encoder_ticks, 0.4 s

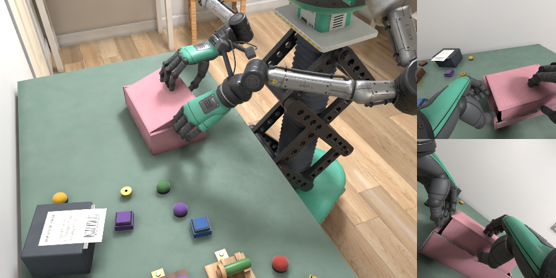R joints 58 15 -88 108 -12 -88 86, 465 88 904, 47 4 -88, 88 6 47, 42, tips 15 21 124, 21 77 126, 4 77 126, -13 93 122, -27 73 109. L joints 13 61 -24 117 49 -48 58, 480 208 883, 5 -51 -86, -99 -16 4, 36, tips 15 -23 124, 21 -73 125, 4 -75 125, -13 -76 122, -27 -78 109. Torso joints 281. Base. Camera 701 892 1482, -27 -69 -68, -93 37 0
2704,2222,1044,3276,1914,1043,3029,42,15,21,124,21,77,126,4,77,126,-13,93,122,-27,73,109,2195,2738,1780,3382,2609,1506,2711,36,15,-23,124,21,-73,125,4,-75,125,-13,-76,122,-27,-78,109,281,0,0,2048

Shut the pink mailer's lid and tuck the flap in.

2705,2216,1081,3272,1993,1038,2988,42,15,20,124,21,77,126,4,77,126,-13,89,122,-27,74,109,2196,2733,1774,3379,2607,1502,2709,40,15,-20,124,21,-74,125,4,-75,125,-13,-76,122,-27,-78,109,281,0,0,2048
